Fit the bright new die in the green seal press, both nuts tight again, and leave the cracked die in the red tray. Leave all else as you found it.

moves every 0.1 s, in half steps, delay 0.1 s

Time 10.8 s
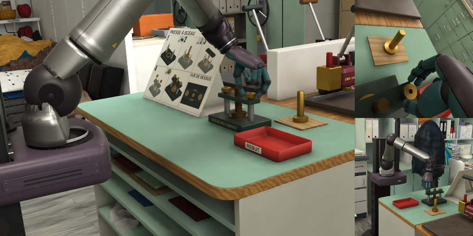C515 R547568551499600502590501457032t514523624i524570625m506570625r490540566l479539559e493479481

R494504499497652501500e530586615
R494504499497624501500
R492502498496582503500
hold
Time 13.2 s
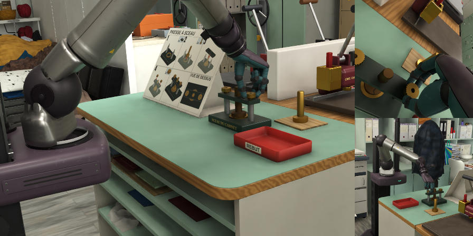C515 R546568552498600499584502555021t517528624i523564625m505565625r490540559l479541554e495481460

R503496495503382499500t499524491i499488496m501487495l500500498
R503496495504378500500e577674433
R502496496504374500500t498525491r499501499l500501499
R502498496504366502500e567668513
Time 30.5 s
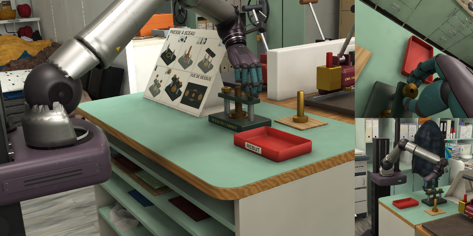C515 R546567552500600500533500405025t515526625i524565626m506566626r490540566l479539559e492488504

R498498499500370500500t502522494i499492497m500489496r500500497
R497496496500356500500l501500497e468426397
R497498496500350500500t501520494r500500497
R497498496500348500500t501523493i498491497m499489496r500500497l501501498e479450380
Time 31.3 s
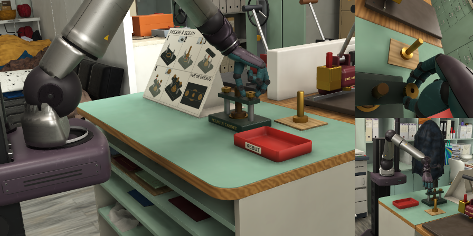C515 R546568552498600499599502515022t516528624i524564625m506564625r491540560l479540554e486473476

R499498497503374499500i498487496l500501498
R499498497504380500500e600640360
R502496496504380500500m500486494r499501499l500501499
R502496496504378502500
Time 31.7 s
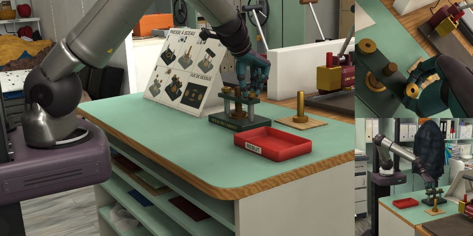C515 R546568552499600498567502574021t515528624i524564625m506565625r491541557l479541552e496483455

R502496496504374502500e591690456
R502496496503366504500i498488496r500501499l500500499
R501498498503358504500
R499498497503350504500e556620599
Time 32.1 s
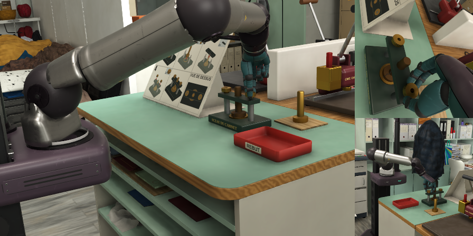C515 R546567552501600498508502600021t516528624i524564625m506564625r490542556l478542551e510510445

R499498497502348505500
R499498497502346505500
R499498497500350504500e512534680
R496498498500382504500t499525491i498486496r500501500
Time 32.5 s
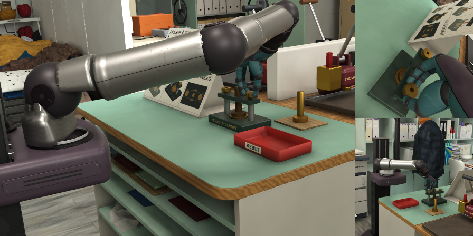C515 R546567552502600499435502576021t517528624i524565625m506565625r490542556l478542551e518525461

R496498498500426504500
hold
hold
hold
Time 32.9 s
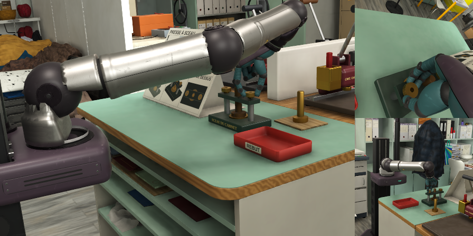C515 R546567552501600501407501536021t517529624i524565625m506565625r490543556l478542551e518527478

Rt498525491
Rt498522492i498488496m500489495
R498494499497506501500t499509498i499495499m500495499
R498492499500516500500t501499500i500501500m500501500
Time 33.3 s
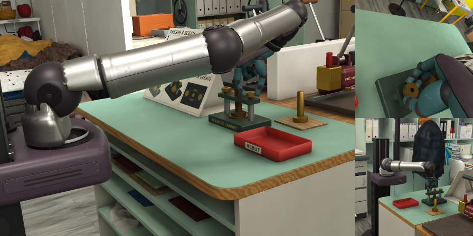C515 R546567552500600500406500534021t516528624i524564625m506565625r490543556l478542551e518527479

R498492499500552500500t501497500i500503500m500502500
R499494497500592500500t501496500i500505500m500504500e505494391
R500496496500626500500m500504500
R497496496500644500500
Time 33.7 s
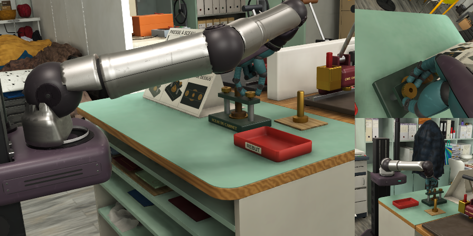C515 R546567552501600499415501552028t516525624i524568626m506567626r490543556l478542551e518526472

R497496496502652501500r500498503l500499503e467444350
R495496497504654502500t499500500r500497504
R496498498504648500500i499500500r500498506l501498506
R495500497504640500500l501499503e427350458
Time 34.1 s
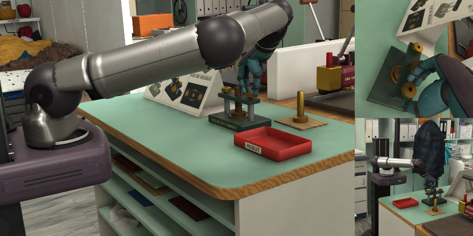C515 R547566552500600497475503597032t516523624i524570626m506570626r490541558l478541553e514519450

R494502499505632498500
R496502498503628499500r500500502l500500502e404320555
R496500498503624499500r500500502
R499498497503624499500r500500502e394350624
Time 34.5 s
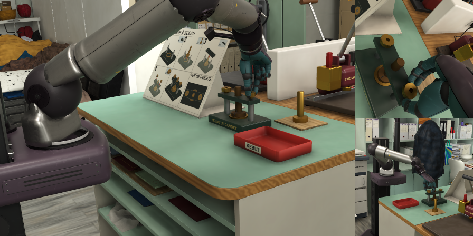C515 R546567552499600498545502589032t516523624i523570626m506570626r490540563l479540556e503494447

R499494497502624496500r500500502l500500502
R502492496502630496500r500500502e426424633
R504490497501640494500e452462630
R504492497500648496500e480496626
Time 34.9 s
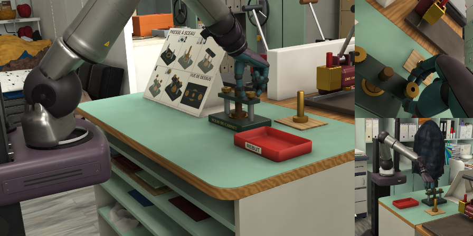C515 R546568552497600499590503544032t516523624i523570626m506570626r490540565l478540559e488474467

R503494499498652495500e502522628
R498496499497654496500
R496500500497654496500
R494500499496656498500e536578618
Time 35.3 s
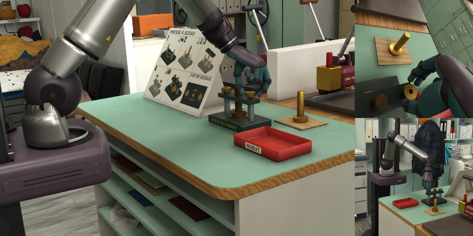C515 R547567552499600502595502468032t515523624i523570626m506570626r490540566l478540559e487475485

R494502499497654501500
R495504497497626501500t500501500
R492504498496582503500
hold
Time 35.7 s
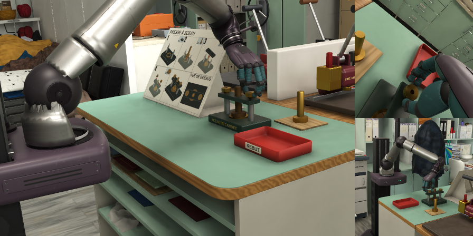C515 R547567552501600502543501410032t515523624i523570626m506570626r490540566l478540559e492486501

R495498497
hold
R499498497500502500500
hold
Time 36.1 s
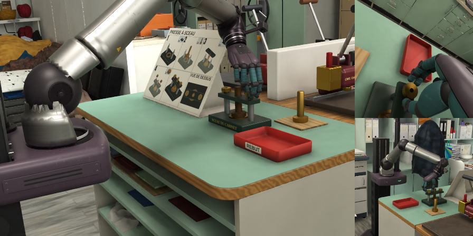C515 R546567552500600500527500404032t515524624i523570626m506570626r490540566l478540559e493490505

hold
Rt500501500i500498500m500498500
R499498497500498500500t500505500i500494500m500494500
R499498497500494500500
R499498497500484500500t500502500i500494500m500494500
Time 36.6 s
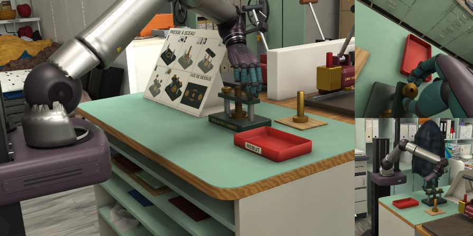C515 R546567552500600500527500404026t515526625i524567626m506567626r490540566l478540559e493490505

R499498497500468500500t500505499i500497499m500497499
R501500498502434501500t501516496i499493498m500493497r500500498l501500498e486462460
R501500498502398501500t502526491i498488495m500489494r500500497
R499498497500370500500t502528490i498487495m500487494l501500497e473430411
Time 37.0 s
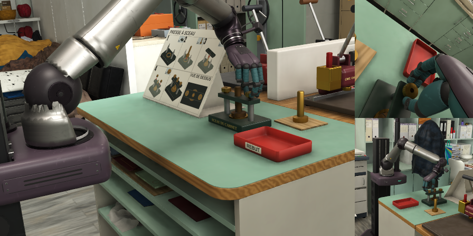C515 R546567552500600500546500411023t516527625i524565626m506565626r490540565l479540558e492487503

R499496497501356498500t502528490i498486496m499487494r500500497
R499496497501350498500i499487496m499487495r500500497l500500498
R497498496501348498500r500500497l500500498e476450381
R497498496500348500500r500500497l500501498
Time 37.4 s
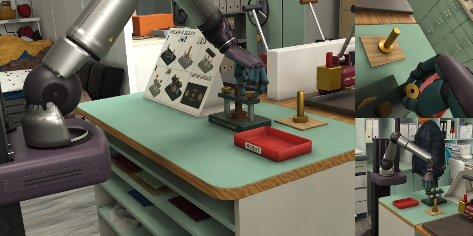C515 R547567552499600501594501465022t516527624i524563625m506564625r490540561l479540556e487476489

R497498496500350500500e510492371
R497498496500358500500r500501497l500501498e538526365
R497498496503366499500
R499498497503374499500e587602355
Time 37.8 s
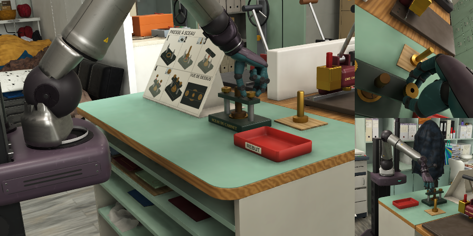C515 R546568552498600498591502541021t516528624i525564625m505565625r490541558l479541553e487473470

R499498497504378500500r499501498l500501498
R502496496504380500500
R502496496504378500500e598688414
R502496496504374502500
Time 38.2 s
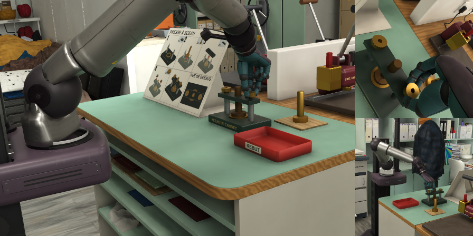C515 R546567552500600498548502588021t516528624i525563625m505565625r490542556l478542551e500490450

R502496496504366502500
R502498496503356504500
R501498498503350504500e554616598
R501498498502348505500
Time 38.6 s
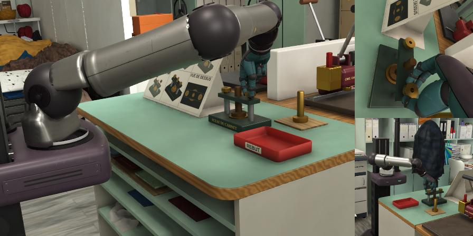C515 R546567552501600498480502598021t518528624i525564625m505564625r490542556l478542551e513515446

R498498499502346505500t498526490r500501500e527560663
R498498499500350504500
R498498499500382504500
R496498498500426504500i496485495r500501500
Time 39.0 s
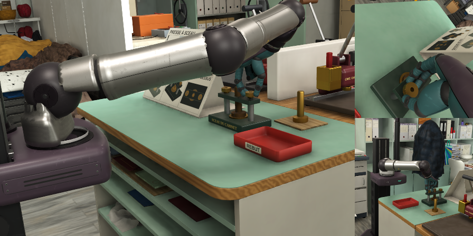C515 R547567552502600500416502554021t518529624i525565625m505565626r490542556l478542551e518526467

hold
hold
R498498499
Rt497525490
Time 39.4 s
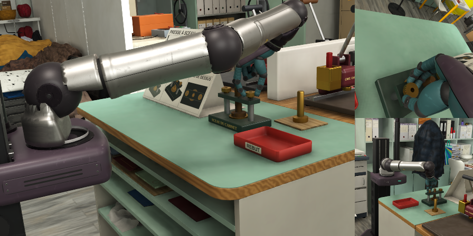C515 R546567552501600500406500534021t518529624i524565625m505565626r490543556l478542551e518527478

hold
Rt497522492i498487496m500488495
R498494499499506502500t499509498i499495499m500495499
R498492499499516502500t501499500i500501500m500501500
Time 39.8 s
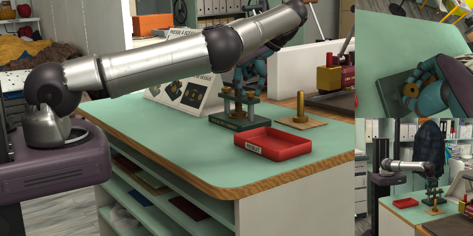C515 R546567552500600500406500534022t517529624i524565625m505565626r490543556l478542551e518527479

R498492499500552500500t501497500i500503500m500503500e507500441
R498494499498592499500t500496500i500504500m500504500e503496390
R497496496500626500500
R497496496502644501500r500499501l500500501
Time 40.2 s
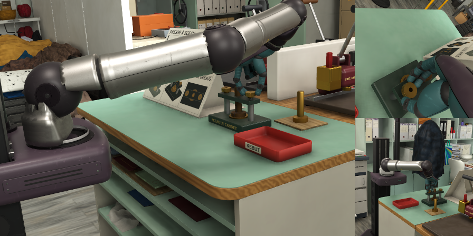C515 R547567552501600499419502558029t518525624i524569626m505568626r490543556l478542551e518526472

R497496496504652502500t498499500r500497503l500498504e467444350
R496498498504654502500t498500500m501501499r500498506l500499503
R495500497504650502500t498500500r500500505l501498505e440384413
R495500497504642502500r500500503l500500503
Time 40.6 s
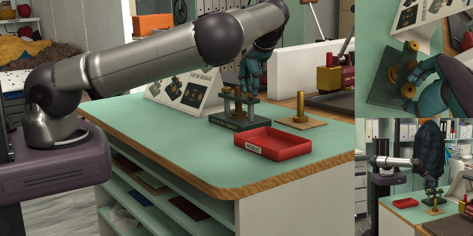C515 R547566552501600498484503599032t516523624i524570626m506570625r490541560l478540554e514519450

R495500497504634500500r500500502l500500503
R496502498504628500500r500500502l500500502e404318555
R496500498503624499500r500500502
R499498497503624499500r500500502e395352622
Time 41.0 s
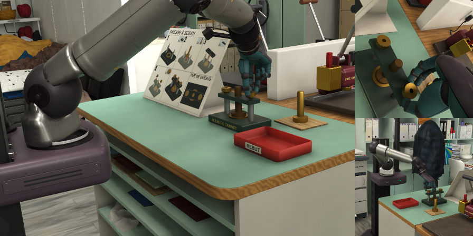C515 R546567552499600498552502585032t516523624i524570626m506570625r490541563l478540558e503494447

R499494497504624497500r500500502l501500501
R502492496502630496500e427424631
R504492497500638496500t499500500r500499501e453460631
R504492497500648496500l500499501e481494629
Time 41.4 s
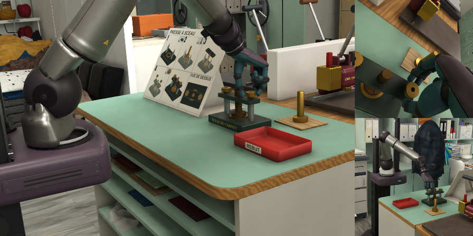C515 R546567552497600500593502536032t516523624i524570626m506570625r490541566l479540559e488474466

R503494499498652495500e502522628
R501496498497656496500
R498498499496656498500
R496500498496656498500e535578620
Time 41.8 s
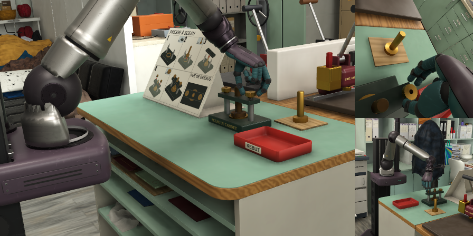C515 R547567552499600502591502459033t515523624i524570626m506570625r490540566l478539560e487475485

R494502499497654501500t501501500
R492504498497626501500
R492502498497582501500
R492502498497542501500
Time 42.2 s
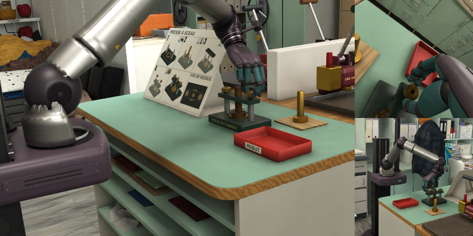C515 R547567552501600502538501407032t515523624i524570626m506570625r490540566l478539560e492486501

hold
R497500496
hold
Rt500501500i500497500m500499500
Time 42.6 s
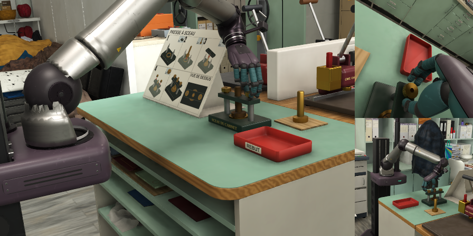C515 R546567552501600501526500404032t515523624i524570626m506570625r490540566l478539560e493490504

R499498497499498502500t500505500i500493500m500495500
R499498497500496500500
R499498497500488500500t500505500i500493499m500495500
R499498497500478500500t500499500i499498499m500495500
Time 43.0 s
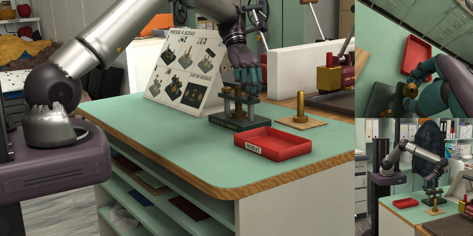C515 R546567552500600500527500404025t515526625i524565626m506566625r490540566l478539560e493490505

R499498497500450500500t500508498i499494498m500497499l500500499e491472469
R499500497500412500500t501518495i498490497m500494497r500500498l501500498
R499498497500380500500t502525492i498487496m500491496r500500497l501500497
R499498497500360500500t501520494i498490497m500493497r500500497e470426403
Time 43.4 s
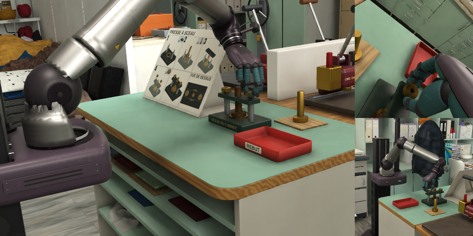C515 R546567552500600500553500415022t515527624i524563625m506565625r490540565l479539558e492486501

R499498497500352500500r500500497l501501497
R499498497500350500500t502522493i498489497m500492497r500500497e476444381
R497498496500348500500t502525491i498488496m500491496r500500497l501501498
R497498496500348500500t503528490i498487496m500490496r500500497l500500498e498482372
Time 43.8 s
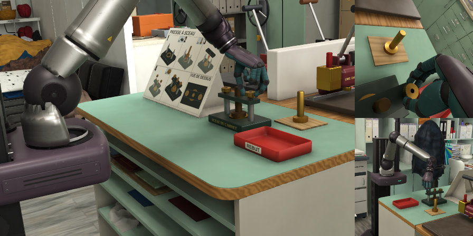C515 R546567552499600500597501476022t515527624i524563625m506564625r490540561l479540555e487475486

R497498496503354499500l500500498e524512365
R497498496503362499500t502527491r500501497l500500498e554548357
R497498496503370499500i498486495l500501498
R499498497503376499500e593624361
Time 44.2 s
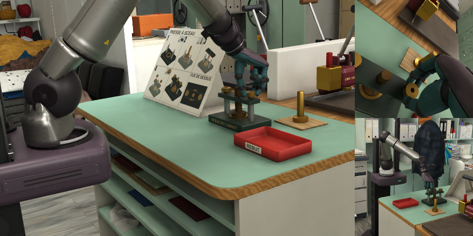C515 R546567552499600499586502550021t516528624i524564626m506565625r490540558l479540553e489475467

R502498496504380500500
R502496496504378502500m499488495r499501499l500501499
R502496496504376502500e594690441
R502494496504368502500
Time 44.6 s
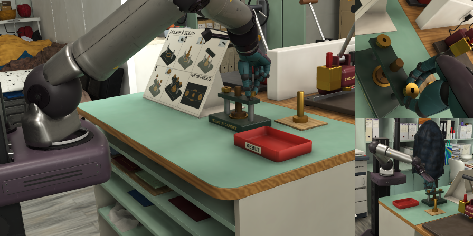C515 R546567552500600498539502592021t514528624i525563625m506565625r490541557l478541551e503494448

R502494496504360502500r500502499
R501496498503354504500e558628582
R498498499502350505500
R496498500500348504500
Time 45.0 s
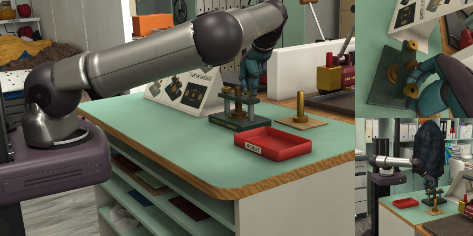C515 R547566552502600499468502595021t515528624i525563625m505565625r490543556l478542551e514518448

R494496499500346504500e517542678
R494496499500366504500
R494496499500408504500
hold
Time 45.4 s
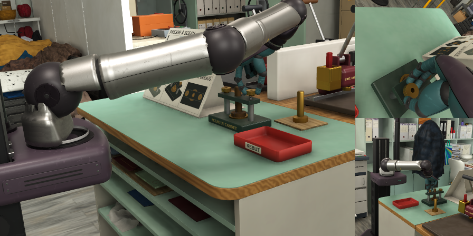C515 R547566552502600500412501547021t515528624i525563625m505565625r490543556l478542551e518526471

hold
hold
hold
hold
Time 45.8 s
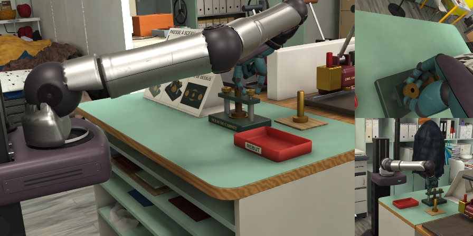C515 R546566552500600500406500534021t515528624i525563625m505565625r490543556l478542551e518527479

R491488491500506500500t504525491m500489496
R480480481500516500500t504523492i497487496m500490496
R461480461500540500500t503521493i497488497m500491497
R441490440500562500500
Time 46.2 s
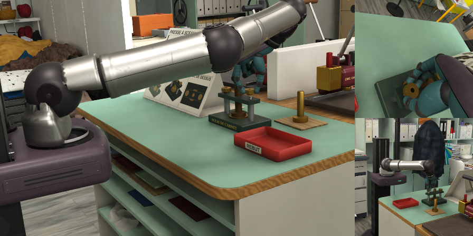C515 R545565551500600500408500538021t515528624i524564626m505565625r490543556l478542551e518526477

R422508419500582500500t502520494i498488496m500492497e480494292
R407522408501594503500t502519494
R398536403501602503500
R395548401503604504500t501518494
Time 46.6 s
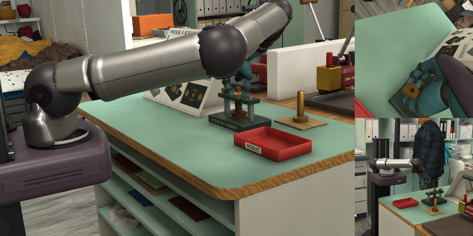C515 R534566539501600499430502572021t516528624i524564626m505565625r490543556l478542551e516524450

R396568404504602502500e391466308
R400584409504596502500e385462339
R416596425504580502500e402466383
R436598444503560504500e428474424
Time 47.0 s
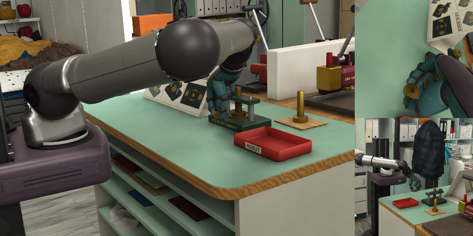C515 R520576525500600499477501597022t515528624i524564626m505565625r490543556l478542551e501519420

R459586466501536503500i499489497m501493497e463490462
R478568482502520501500e484498483
R488542492e496504494
hold
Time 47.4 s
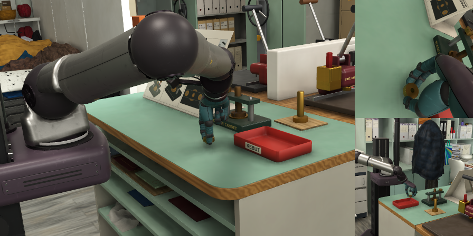C515 R513589520499600500497500600022t515528624i525564626m506565625r490543556l478542551e493516411

R496506498500500500500
hold
hold
hold
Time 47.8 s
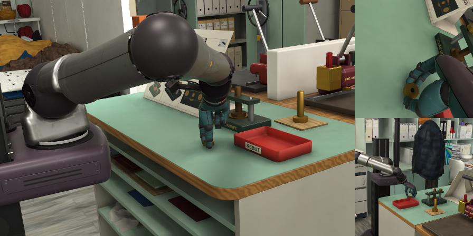C515 R513591519499600500498500600022t515528624i525563626m507565625r490543556l478542551e492517410

Rt501509498i499495499m500496499
Rt500501500i500499500m500499500
Rt500498500i500502500m500502500
Rt500496500i500504500m500504500
Rt500493500i500511499m500508500r500499502l500499501
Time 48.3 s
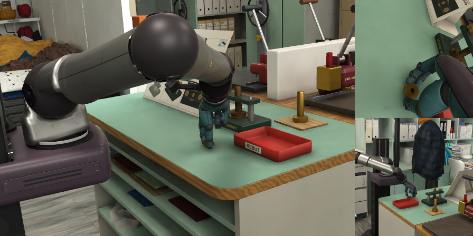C515 R513591519499600500498500600025t514526624i525565626m507567625r490543556l478542551e493517410

Rt500493500i499510499m500508500r500497503l501497503
Rt500497500i499505499m500504500r500498506l500498505
Ri499500500r500499504
Rm500499500l500500502
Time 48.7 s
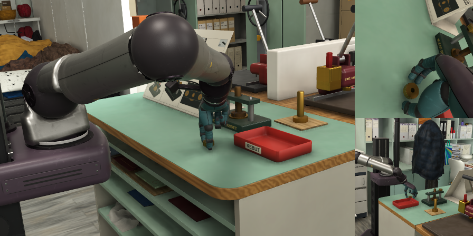C515 R513591519499600500498500600040t514520624i524574625m507574625r490540560l478539555e493517410

R498496499r500501504l501500502
R497480501
R497458501500502500500
R502428514500514500500r500500502l500500502
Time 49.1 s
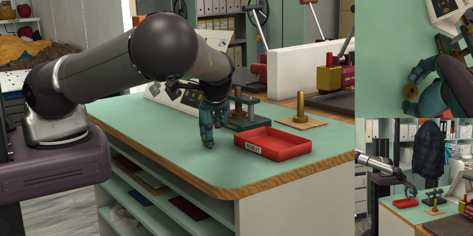C515 R513590519499600500498500600038t514520624i524573625m507574625r490541564l479539557e492517410

R510402534500534500500r500499501e479406530
R517392560500556500500l500500502e472358566
R525398581498576499500e460316609
R527414594498590499500e439292655
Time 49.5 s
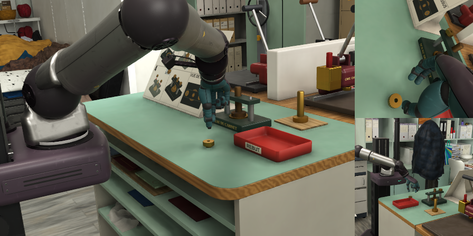C515 R515576525499600500516500599038t514520624i524573625m507574625r490540566l479539559e490505414

R528430601498596499500
R528442605501600498500
R532448607502602496500e417370709
R534450608502604496500e444420691
